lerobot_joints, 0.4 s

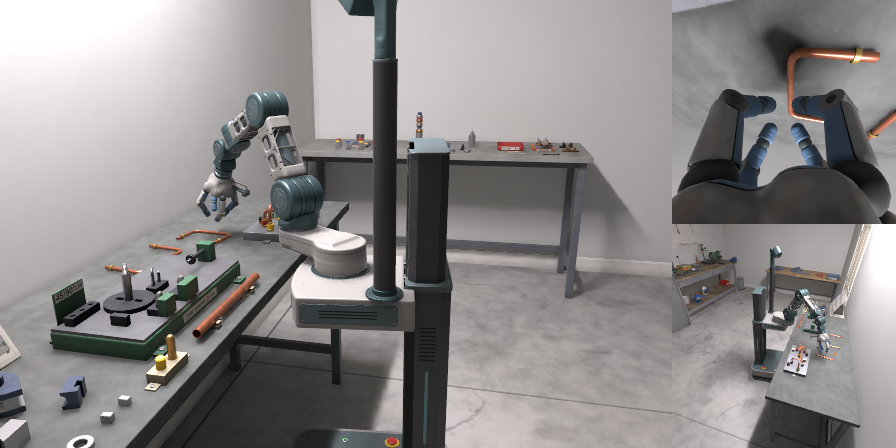R joints 39 6 21 105 -1 28 -74, 545 -445 85, 32 -29 -90, 84 52 13, 36, tips 0 -27 157, 28 0 157, 0 27 157, -27 0 157. Torso joints 577. Base. Camera -96 1363 606, 12 -95 -29, -99 -11 -2
{"j1.pos": 38.6, "j2.pos": 5.8, "j3.pos": 20.9, "j4.pos": 105.4, "j5.pos": -0.9, "j6.pos": 27.9, "j7.pos": -74.2, "grip.pos": 22, "thumb_x.pos": 0.0, "thumb_y.pos": -27.5, "thumb_z.pos": 157.2, "index_x.pos": 27.6, "index_y.pos": 0.0, "index_z.pos": 157.2, "middle_x.pos": 0.0, "middle_y.pos": 27.5, "middle_z.pos": 156.9, "ring_x.pos": -27.3, "ring_y.pos": 0.0, "ring_z.pos": 157.2, "t1.pos": 577.3, "forward.pos": 0.0, "left.pos": 0.0, "turn_left.pos": 0.0}

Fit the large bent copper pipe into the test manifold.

{"j1.pos": 38.7, "j2.pos": 5.5, "j3.pos": 23.8, "j4.pos": 100.9, "j5.pos": -0.8, "j6.pos": 32.4, "j7.pos": -73.9, "grip.pos": 23, "thumb_x.pos": 0.0, "thumb_y.pos": -28.1, "thumb_z.pos": 157.0, "index_x.pos": 28.2, "index_y.pos": 0.0, "index_z.pos": 156.9, "middle_x.pos": 0.0, "middle_y.pos": 27.4, "middle_z.pos": 156.9, "ring_x.pos": -27.7, "ring_y.pos": 0.0, "ring_z.pos": 157.2, "t1.pos": 577.3, "forward.pos": 0.0, "left.pos": 0.0, "turn_left.pos": 0.0}
